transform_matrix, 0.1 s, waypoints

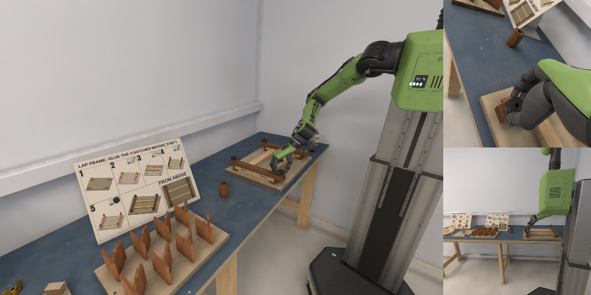R 285 -388 89, -1 1 -100, 77 -63 -2, 28, tips 14 24 124, 23 66 125, 5 68 125, -11 43 56. Base. Camera 1039 111 567, -57 -73 -37, -78 62 -3
matrix: 0.635 0.772 -0.011 0.285 0.772 -0.635 0.012 -0.388 0.002 -0.016 -1.000 0.089; gripper: 0.028; thumb: 0.014 0.024 0.124; index: 0.023 0.066 0.125; middle: 0.005 0.068 0.125; ring: -0.011 0.043 0.056
base: 0.000 0.000 0.000

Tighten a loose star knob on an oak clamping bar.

matrix: 0.748 0.663 -0.023 0.282 0.664 -0.748 0.027 -0.389 0.000 -0.035 -0.999 0.089; gripper: 0.014; thumb: 0.020 0.064 0.107; index: 0.020 0.046 0.117; middle: 0.005 0.049 0.117; ring: -0.011 0.043 0.055
base: 0.000 0.000 0.001
